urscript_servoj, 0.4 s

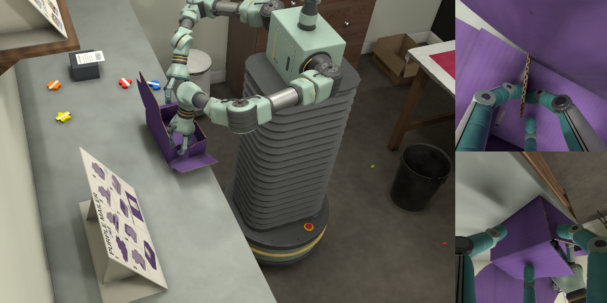R joints 69 55 -80 119 -120 56 121, 490 -129 938, 32 59 -74, -40 80 45, 78, tips 0 -46 147, 41 24 147, -42 21 146. L joints 92 19 -108 96 -135 93 26, 549 89 892, 26 16 -95, 86 -48 16, 32, tips 0 -3 141, 12 -10 144, -45 -27 145. Torso joints 376. Base. Camera 933 1374 2269, -29 -63 -72, -93 36 6
servoj([1.2077, 0.9641, -1.3882, 2.0852, -2.1027, 0.9759, 2.1050]) # right
rq_move(115) # right
set_thumb([0.000, -0.046, 0.147]) # right
set_index([0.041, 0.024, 0.147]) # right
set_middle([-0.042, 0.021, 0.146]) # right
servoj([1.6066, 0.3241, -1.8912, 1.6728, -2.3596, 1.6297, 0.4452]) # left
rq_move(198) # left
set_thumb([0.000, -0.003, 0.141]) # left
set_index([0.012, -0.010, 0.144]) # left
set_middle([-0.045, -0.027, 0.145]) # left
set_torso([0.376])
set_base([0.000, 0.000, 0.0000])

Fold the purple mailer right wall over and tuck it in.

servoj([1.4167, 0.7724, -1.5453, 1.7928, -1.7841, 1.2907, 1.5907]) # right
rq_move(111) # right
set_index([0.037, 0.023, 0.147]) # right
set_middle([-0.042, 0.033, 0.147]) # right
servoj([1.5918, 0.3164, -1.9026, 1.6654, -2.3690, 1.6249, 0.4519]) # left
rq_move(192) # left
set_thumb([0.000, -0.016, 0.131]) # left
set_index([-0.004, 0.003, 0.134]) # left
set_middle([-0.048, -0.028, 0.146]) # left
set_base([0.000, 0.000, 0.0001])
